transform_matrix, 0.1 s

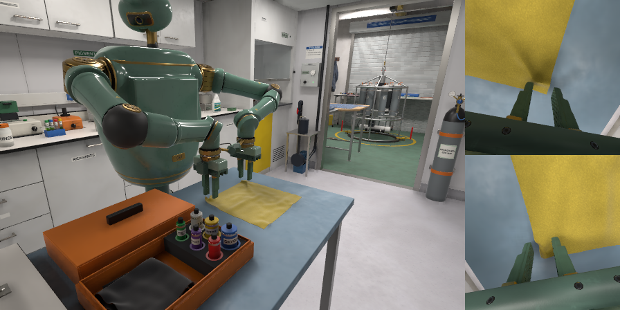R 320 -19 27, 0 -1 -100, 100 -4 0, 29. L 323 177 26, 0 0 -100, -100 -1 0, 30. Base. Camera 853 -594 391, -58 76 -29, 79 61 0
right matrix: 0.035 0.999 0.001 0.320 0.999 -0.035 -0.006 -0.019 -0.006 0.002 -1.000 0.027; gripper: 0.029
left matrix: 0.014 -1.000 0.000 0.323 -1.000 -0.014 -0.001 0.177 0.001 0.000 -1.000 0.026; gripper: 0.030
base: 0.000 0.000 0.000

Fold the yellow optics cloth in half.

right matrix: 0.035 0.999 0.001 0.320 0.999 -0.035 -0.005 -0.018 -0.005 0.001 -1.000 0.023
left matrix: 0.011 -1.000 0.000 0.323 -1.000 -0.011 -0.001 0.177 0.001 0.000 -1.000 0.023
